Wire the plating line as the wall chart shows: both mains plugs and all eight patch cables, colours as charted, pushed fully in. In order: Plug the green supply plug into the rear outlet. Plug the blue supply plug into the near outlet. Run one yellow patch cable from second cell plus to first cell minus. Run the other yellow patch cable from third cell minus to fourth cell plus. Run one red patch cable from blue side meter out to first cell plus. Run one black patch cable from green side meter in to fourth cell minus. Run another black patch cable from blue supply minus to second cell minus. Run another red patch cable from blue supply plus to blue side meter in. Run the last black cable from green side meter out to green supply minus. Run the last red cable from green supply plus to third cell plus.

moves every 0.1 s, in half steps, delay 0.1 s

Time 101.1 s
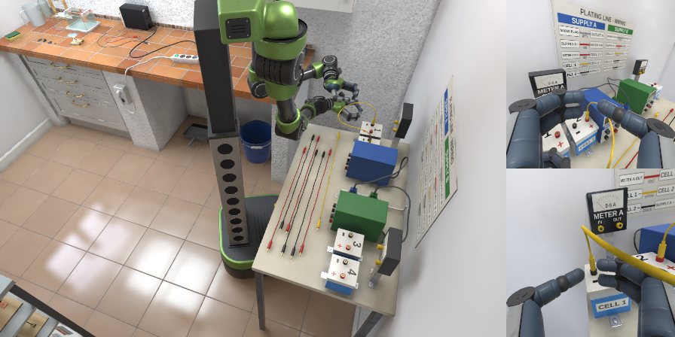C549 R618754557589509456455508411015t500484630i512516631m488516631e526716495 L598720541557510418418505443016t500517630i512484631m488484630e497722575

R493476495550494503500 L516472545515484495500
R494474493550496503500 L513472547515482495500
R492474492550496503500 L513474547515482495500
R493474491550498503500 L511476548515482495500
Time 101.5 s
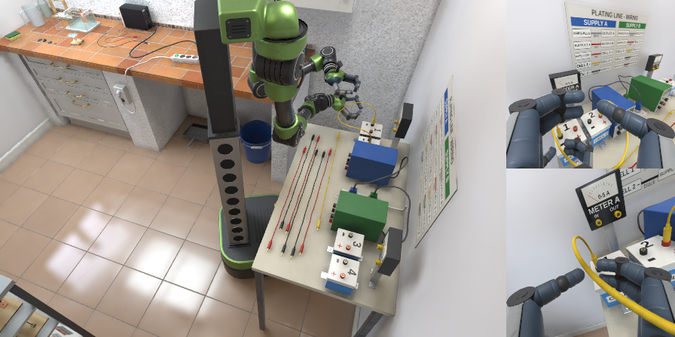C549 R617751557590523463457531415015t500484630i512516631m488516631e523719489 L601716548564515425423512437016t500517630i512484631m488484630e498722575

R492474488550500503500 L509478547515484495500
R495474487552502504500 L509482547516484493500
R493476484552504504500 L508486544518484494500
R496476483550508505500 L508488544518484494500
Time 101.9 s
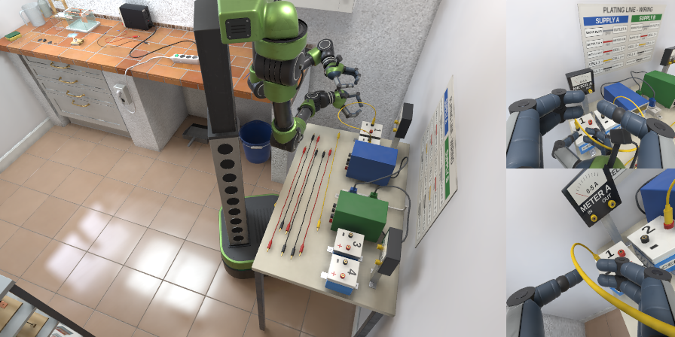C549 R616747555589536472456555429015t500484630i512516631m488516631e521720482 L603712557572519433431521431016t500517630i512484631m488484630e498722575

R494478482550510505500 L506492544517484496500
R497480481549512507500 L504494543515484495500
R497482481550514505500 L503498540515486495500
R497484481547516506500 L503500540516486493500
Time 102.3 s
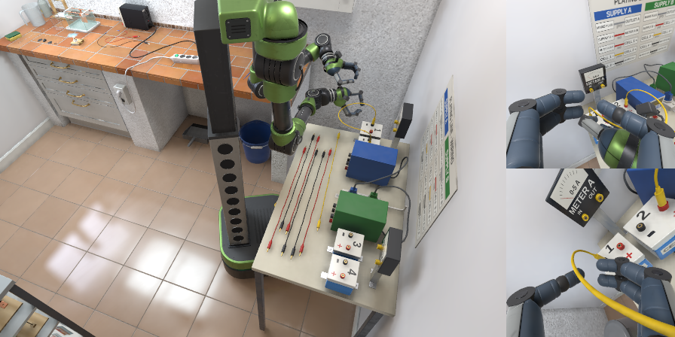C549 R616745553586545478451568446015t500484630i512516631m488516631e520721480 L604712564577523441436528428016t500517630i512484631m488484630e499722574

R496488479547518506500 L501504539518488494500
R498488480547520506500 L501508539518488494500
R498490480547520506500 L500508537517488496500
R498492480545522506500 L499512534517490496500
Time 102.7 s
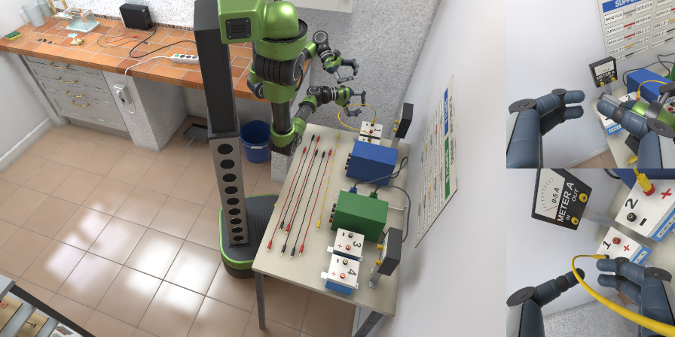C549 R615743550583554483444577470015t500484630i512516631m488516631e519721479 L605712571582525448442536427016t500517630i512484631m488484630e498722574

R498494480545524506500 L499514534517490496500
R498494480545524506500 L497516533517492496500
R498494480544526507500 L495518533516492498500
R497494481543526507500 L493520534518492499500
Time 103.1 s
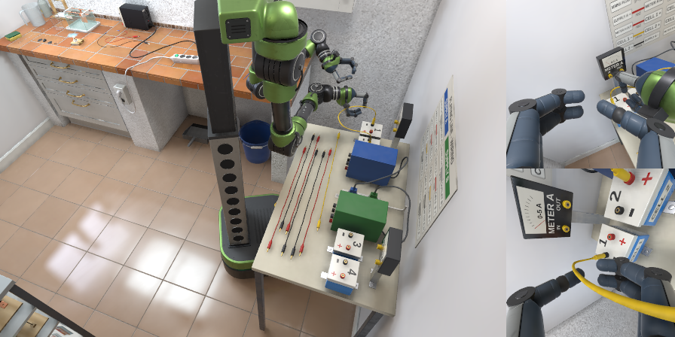C549 R615742548579560487439579498015t500484630i512516631m488516631e519721479 L605715576585528455447544427016t500517630i512484631m488484630e497722573

R497494481543528507500 L493522534518492499500
R497496481543528505500 L492524531518494499500
R497496481543528505500 L492524531518494499500
R495496481541530506500 L490526530520494499500
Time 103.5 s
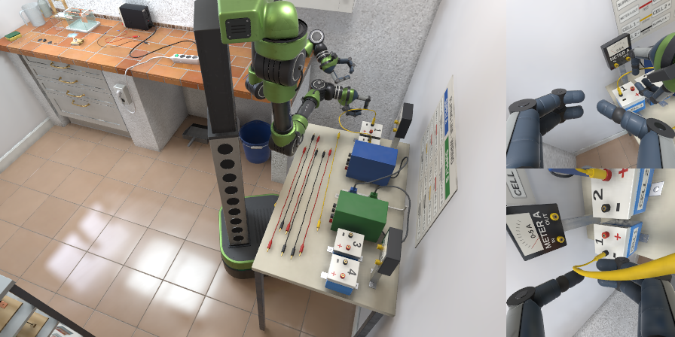C549 R615742545574566491438573529015t500484630i512516631m488516631e520721479 L604719583587532461450552430016t500517630i512484631m488484630e496722572

R494494482541530506500 L489526532520494499500
R494494482541530506500 L487528531519496501500
R494494482542530504500 L486528533519496501500
R494496482542530504500 L484528533519496501500
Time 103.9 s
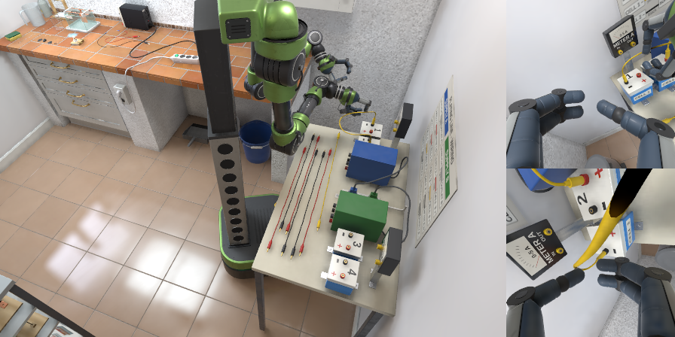C549 R614741542571570495442563551015t500484630i512516631m488516631e521721480 L603723588588535466452558434016t500517630i512484631m488484630e495722572

R492496484543530505500 L483530532518496503500
R492494484543530507500 L481530531518496503500
R492494484543530507500 L480530533520496504500
R493494484541530506500 L480528533520498504500
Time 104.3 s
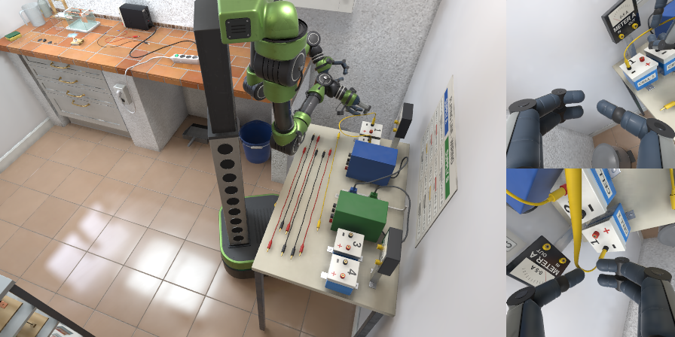C549 R613741540569573500450547573015t500484630i512516631m488516631e521721480 L600728593588539472452563439016t500517630i512484631m488484630e494722570

R493496484542528504500 L479528535520498504500
R493496484542528504500 L477528534519498506500
R492496484543528505500 L477528536519498506500
R492496484543528507500 L477528536519498506500
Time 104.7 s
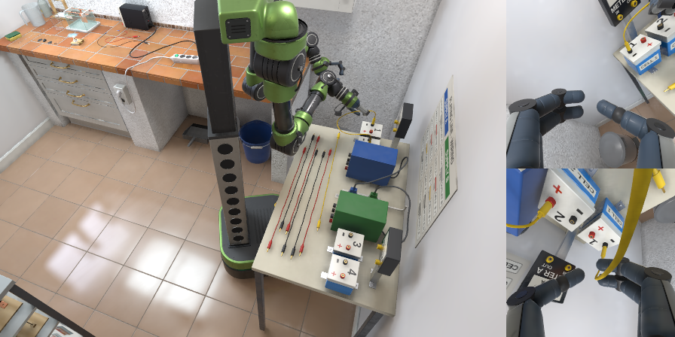C549 R613741538567574506462527588015t500484630i512516631m488516631e521721480 L597733599587544477451569446016t500517630i512484631m488484630e493721569

R492496484543528507500 L476526538519498506500
R493498484543528507500 L474526537519498506500
R494498482543530507500 L474524537521498507500
R492500482541530506500 L473524539520498508500
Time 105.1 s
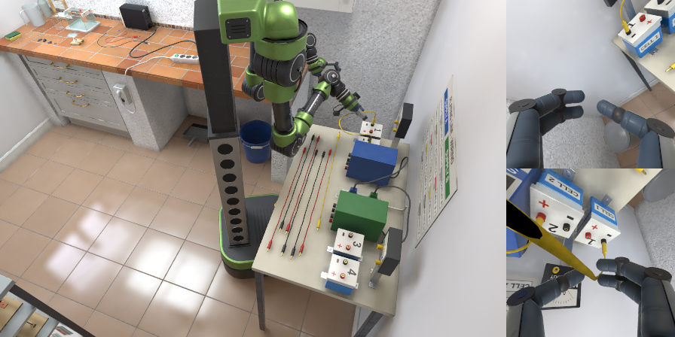C549 R612740536566574515478501597015t500484630i512516631m488516631e521721478 L593738606585549483449573454016t500517630i512484631m488484630e493721568

R492500484541530506500 L473522539520498508500
R493500484541530506500 L473520539518500508500
R493500484543528507500 L473520539518500508500
R493500484543530507500 L473520539518500509500
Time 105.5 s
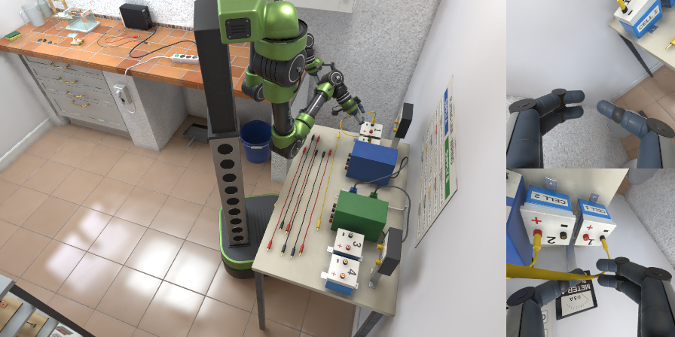C549 R611740534566572520494478597015t500484630i512516631m488516631e520721476 L589742613583554489446575461016t500517630i512484631m488484630e493721567

R493502484541530506500 L474518541518500509500
R493502484540532508500 L473516541518500509500
R493502484540532508500 L473516541518500509500
R493500484539532510500 L473516541518500509500
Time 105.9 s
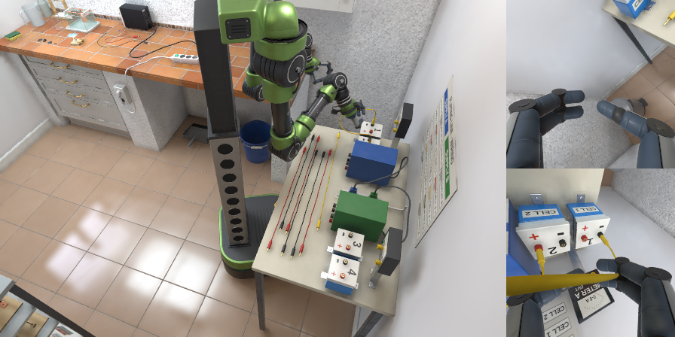C549 R610741532567570525509459591015t500484630i512516631m488516631e519722474 L585745619581559493443575468016t500517630i512484631m488484630e493721567

R492502484539532510500 L473516541518502509500
R493500484537532509500 L473514541517502511500
R493500484537534509500 L473514541515502511500
R495498487537534511500 L473514541514502512500
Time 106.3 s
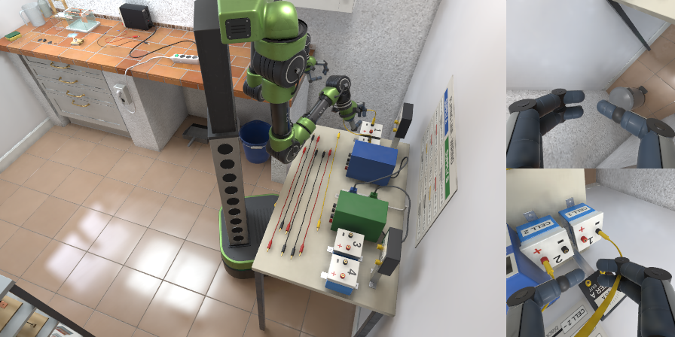C549 R609741530569568527527442577015t500484630i512516631m488516631e518722471 L581748625577563498438575475016t500517630i512484631m488484630e494721567

R493498486537534511500 L473514541514502512500
R492496488536534513500 L473512541516502513500
R492496488536536513500 L473510541516502513500
R494492489536536513500 L473508541516502513500
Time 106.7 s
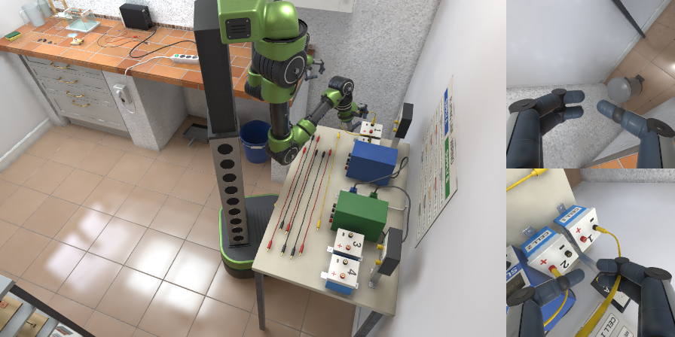C549 R609741528570566527544431557015t500484630i512516631m488516631e517722470 L577750632573568502433572482016t500517630i512484631m488484630e496722569

R494492489534536512500 L472508542516502513500
R494490489533536514500 L470508542514502514500
R493488491533536514500 L470508542514502514500
R491488490533536516500 L470506542513502516500
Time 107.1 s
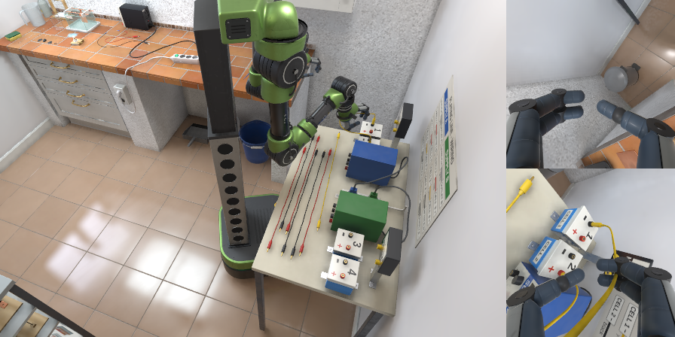C549 R608739526570567525560426530015t500484630i512516631m488516631e516722469 L572752640567574507427568489016t500517630i512484631m488484630e498722571

R491488490533536516500 L469506544515502517500
R491486490533536516500 L468504541515502517500
R490486492529534514500 L470504537514500514500
R492490494521524511500 L478502528509500510500
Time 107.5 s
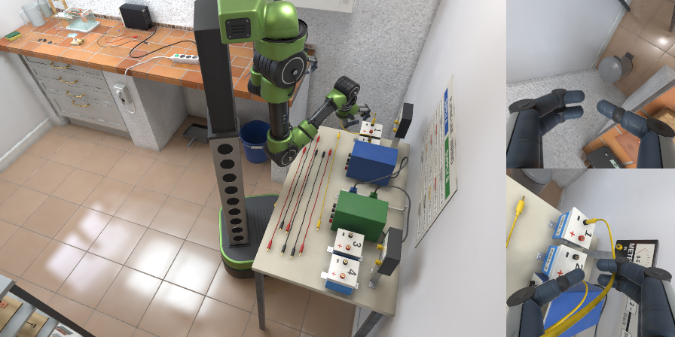C549 R607738525569568524569428507015t500484630i512516631m488516631e516722468 L568753646561578512422562494016t500517630i512484631m488484630e499722572

hold
hold
Rt500499500i500500499
hold
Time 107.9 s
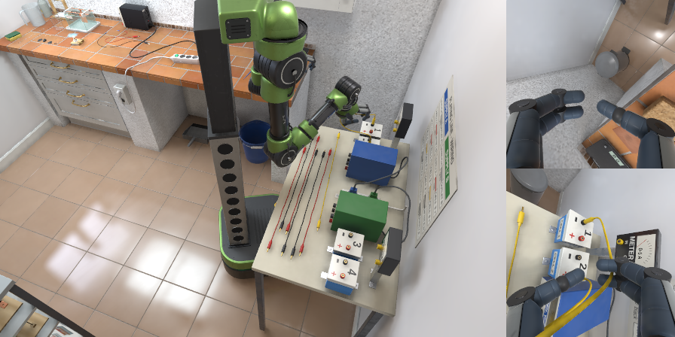C549 R606737525568569523572430497016t500483630i512515630m488516631e515722468 L566753649559580514420560496016t500517630i512484631m488484630e500722574

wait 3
R499500497
hold
hold
R497496497504504502500 L495498502502500501500
R495496496506506502500 L491498507503500503500
R495496496506506502500
R497498497504504502500
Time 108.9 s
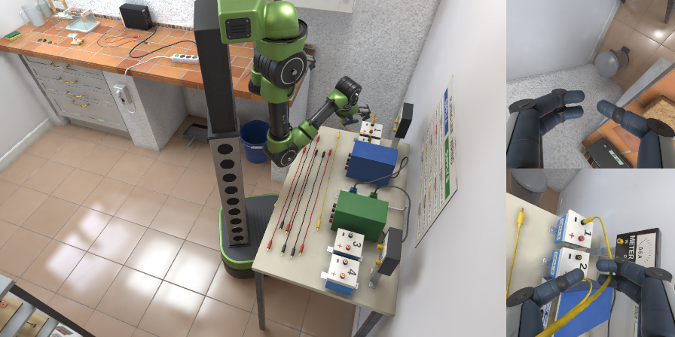C549 R606737524568569523572431495016t500483630i512515630m488516631e515722468 L565753649558580514420559496016t500517630i512484631m488484630e500722574

Ri500501501
Rt500501500
hold
hold
B498497496
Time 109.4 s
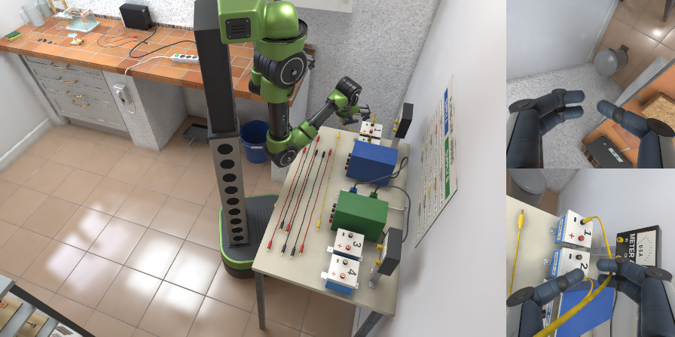C549 R606737524568570523572431493015t500483630i512516631m488516631e515722468 L565753650557581515419558497016t500517630i512484631m488484630e500722574

B492490486
L497498497 B483481471
B474471455
Rt500499499i500500499 B467463443
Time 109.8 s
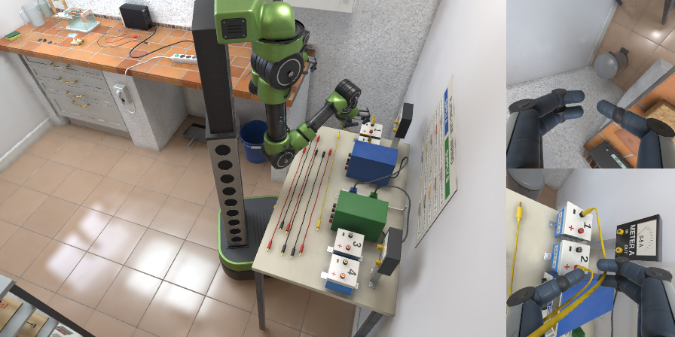C549 R604737517569570519572432490015t500484630i512516631m488516631e510722462 L568754644558581512419558500016t500517630i512484631m488484630e499722569

Rt500499500 B461458434
B458455429
Rt500492502 B457455427
B459457430
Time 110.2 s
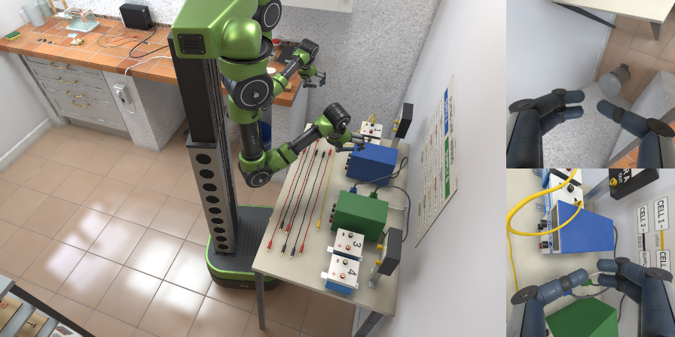C549 R589738476572569505568431475013t500486629i512516630m488516631e484722441 L575754608559581501420558515016t500517630i512484631m488484630e494722547

Rt500499500 B462461437
B469467448
R514502508499500502500t500501500 B478475461
R511502509 B488485476
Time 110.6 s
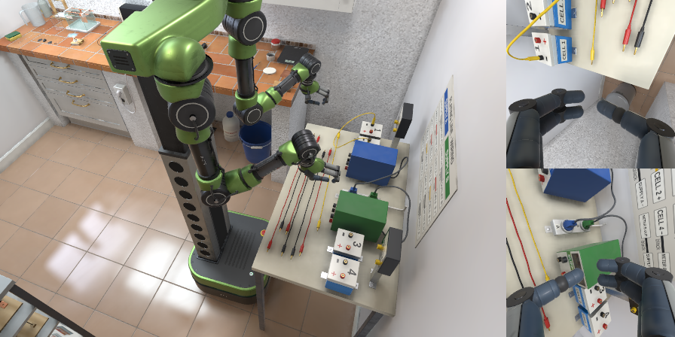C549 R560736439572569493563431464016t500482630i512516630m488516631e455722425 L573752571559580491425559530016t500517630i512484631m488484630e484722528

hold
hold
hold
hold
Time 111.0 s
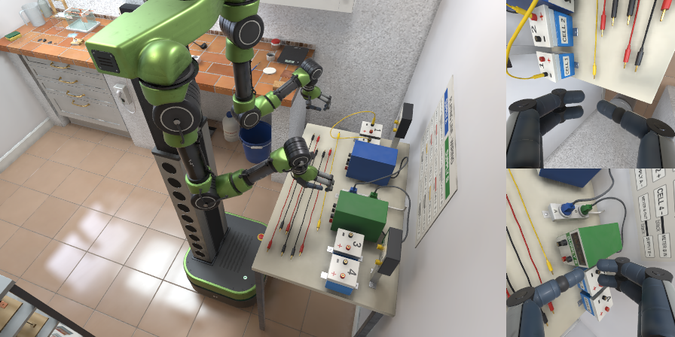C549 R556737433571570490562431461015t500483630i512516630m488516631e449722422 L574754564558581488426558533016t500517630i512484631m488484630e482722524

hold
hold
hold
hold
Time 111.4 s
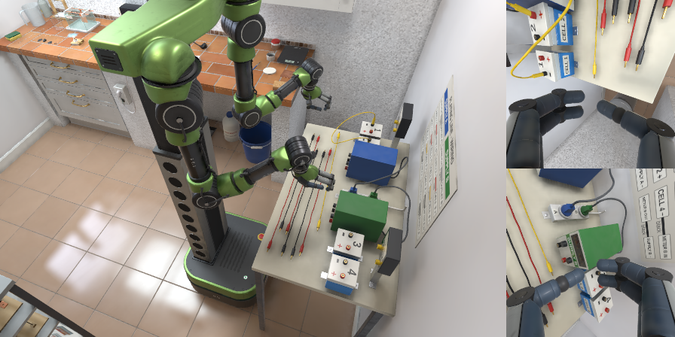C549 R555737433571569490562431461015t500483630i512516630m488516631e449722422 L574754564558580488426558533016t500517630i512484631m488484630e482722524

hold
hold
hold
hold
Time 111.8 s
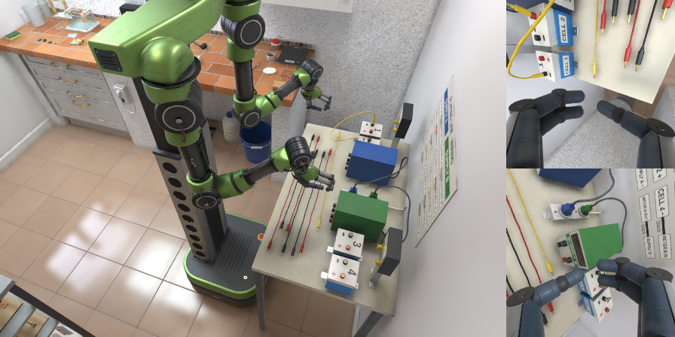C549 R556737433571570490562431461015t500483630i512516630m488516631e449722422 L574754564558581488426558533016t500517630i512484631m488484630e482722524

hold
hold
hold
R500512506501500503500 L505508498501500503500
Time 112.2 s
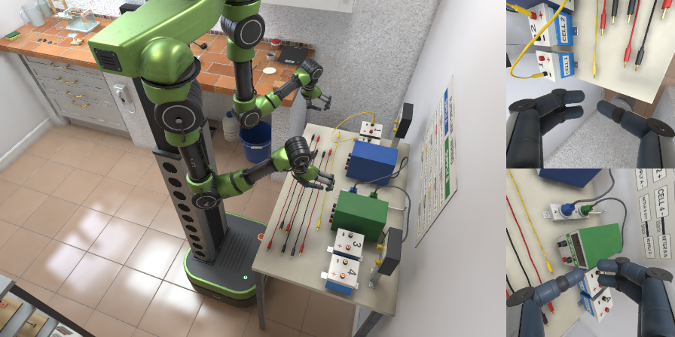C549 R555737433571569490562431461015t500483630i512516630m488516631e449722422 L574754564558580488426558533016t500517630i512484631m488484630e482722524

R503526514499498508500 L512520496500500506500
R508554529498498514500 L525540491502500512500
R513578542497496523500 L539558488501498518500
R517598554497494529500 L550574484503498523500
